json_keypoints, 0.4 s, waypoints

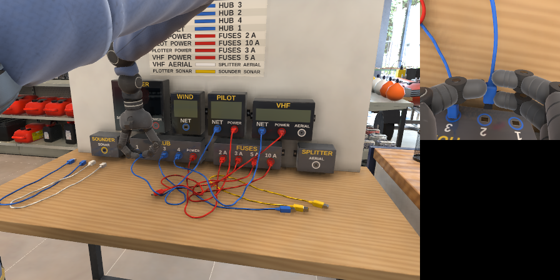R 814 -32 57, 9 -3 -100, -10 99 -4, 7, tips 0 -16 158, 15 11 159, -15 16 160. Base. Camera -102 -538 413, 93 26 -28, 27 -96 0
{"arm": {"points": [803.3, -27.7, 176.1, 815.2, -45.0, 57.2, 812.5, -18.5, 56.1], "thumb": [0.0, -15.6, 158.0], "index": [15.2, 11.4, 158.8], "middle": [-15.2, 15.8, 159.8]}, "base": [0.0, 0.0, 0.000]}

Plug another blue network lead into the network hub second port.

{"arm": {"points": [826.4, -29.6, 160.5, 839.7, -43.3, 41.6, 837.5, -23.4, 40.7], "thumb": [0.0, 5.6, 142.9], "index": [15.2, -5.5, 148.3], "middle": [-15.2, -4.2, 148.8]}, "base": [0.3, 0.0, 0.000]}
